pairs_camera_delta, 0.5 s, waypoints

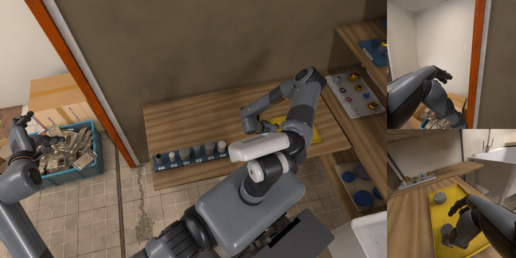R 413 -25 1339, 24 -22 95, 89 43 -12, 28, tips 17 16 123, 26 77 124, 6 43 74, -13 41 65. L -452 -2 752, 14 -28 95, 81 58 5, 96, tips 17 13 122, 29 -106 123, 6 -107 125, -18 -107 121. Camera 1208, -2 -51 -86

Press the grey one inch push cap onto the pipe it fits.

R: position x=+4 y=+7 z=+36 rotation rx=+0.0 ry=-0.1 rz=+0.0 grip=+4 thumb thumb_x=+0 thumb_y=-3 thumb_z=+0 index index_x=+0 index_y=+3 index_z=+1 middle middle_x=+0 middle_y=+0 middle_z=+2 ring ring_x=+0 ring_y=+0 ring_z=+1 | L: position x=+0 y=+0 z=+0
